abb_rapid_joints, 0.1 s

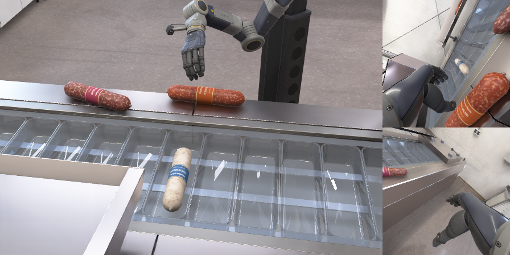R joints 80 82 -61 122 67 -93 61, 429 -319 1147, 9 13 -99, 91 -42 2, 96, tips 15 -12 123, 21 106 124, 4 106 125, -13 107 122, -28 104 102. L joints -66 35 51 99 -80 -81 22, 493 196 1017, 3 51 -86, -81 -49 -32, 62, tips 15 -9 124, 21 -85 126, 4 -85 126, -13 -86 122, -27 -88 109. Torso joints 636. Camera 1351 1362 1811, -48 -67 -57, -81 59 -1
T_ROB_R: MoveAbsJ [79.7,82.5,-61.3,121.6,67.4,-92.8,61.1], vmax, fine, tool0;
T_ROB_R: g_MoveTo 96.0;
T_ROB_R: Set_thumb [14.9,-12.0,123.1];
T_ROB_R: Set_index [21.1,105.6,124.2];
T_ROB_R: Set_middle [3.9,106.3,125.3];
T_ROB_R: Set_ring [-12.6,106.7,121.6];
T_ROB_R: Set_little [-28.2,104.3,102.2];
T_ROB_L: MoveAbsJ [-66.2,34.9,51.1,99.4,-79.6,-81.2,21.7], vmax, fine, tool0;
T_ROB_L: g_MoveTo 61.6;
T_ROB_L: Set_thumb [14.7,-8.7,124.3];
T_ROB_L: Set_index [21.2,-85.2,125.5];
T_ROB_L: Set_middle [4.3,-85.3,125.6];
T_ROB_L: Set_ring [-12.6,-85.7,121.6];
T_ROB_L: Set_little [-27.4,-88.2,109.3];
Set_torso [636.0];

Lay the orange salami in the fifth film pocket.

T_ROB_L: MoveAbsJ [-70.3,35.0,50.4,96.8,-85.2,-89.1,31.7], vmax, fine, tool0;
T_ROB_L: g_MoveTo 61.8;
T_ROB_L: Set_thumb [14.7,-8.4,124.6];
T_ROB_L: Set_index [21.2,-85.7,125.6];
T_ROB_L: Set_middle [4.4,-86.0,125.7];
T_ROB_L: Set_ring [-12.6,-85.9,121.7];
T_ROB_L: Set_little [-28.1,-88.3,109.2];
